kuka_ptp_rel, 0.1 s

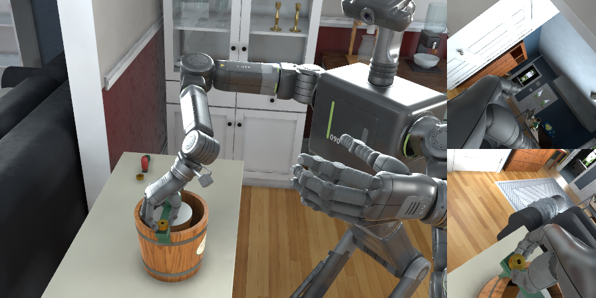R joints 96 38 -108 104 52 -72 91, 528 -163 242, 0 0 -100, 97 -24 0, 22, tips 15 29 124, 24 66 125, 7 66 125, -10 42 56, -22 42 51. L joints 52 37 13 101 84 -64 72, 504 303 679, 25 -96 16, -96 -27 -11, 96, tips 15 12 123, 21 -106 124, 4 -106 125, -13 -107 122, -28 -104 102. Torso joints 339. Base. Camera 897 631 964, -49 -71 -50, -83 55 4

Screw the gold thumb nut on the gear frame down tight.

R: PTP_REL {A1 -0.21, A2 -3.46, A3 0.92, A4 -3.57, A5 3.36, A6 -6.75, A7 8.54}
R: GRIP(7.4)
L: PTP_REL {A1 0.65, A2 0.14, A3 -0.25, A4 -0.15, A5 -0.10, A6 -0.13, A7 0.34}
SET_torso({t1 -3.1})
